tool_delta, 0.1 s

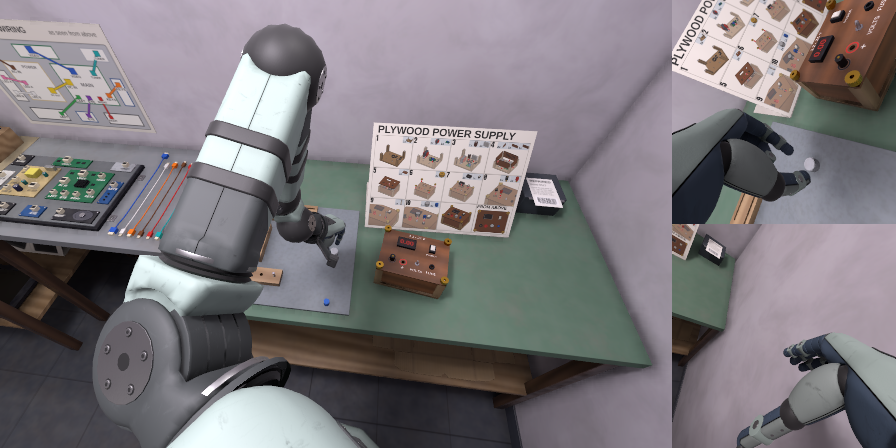R 520 214 -184, 0 100 0, 69 0 73, 81, tips 13 -10 103, 18 89 104, 3 90 105, -11 90 102. L -8 636 428, -1 100 -1, -59 -1 -80, 12, tips 12 -22 105, 13 -56 105, 5 -37 62, -8 -34 55. Base. Head 43 52. Camera 764, 0 79 61, 100 0 0

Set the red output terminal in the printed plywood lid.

R500499500500500500500 L453540501500500500501t500500500i500500500m500500500r500500500 B500500500
